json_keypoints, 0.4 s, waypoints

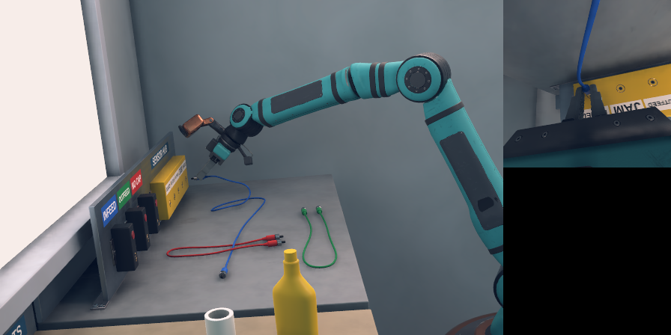R 985 -70 70, 68 21 -70, -30 95 0, 13. Camera 123 1679 507, 36 -91 -22, -93 -35 -10
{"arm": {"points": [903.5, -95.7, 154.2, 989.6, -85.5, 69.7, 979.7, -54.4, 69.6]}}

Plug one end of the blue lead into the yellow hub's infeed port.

{"arm": {"points": [913.7, -87.5, 154.9, 998.3, -73.6, 70.2, 992.7, -54.4, 70.2]}}
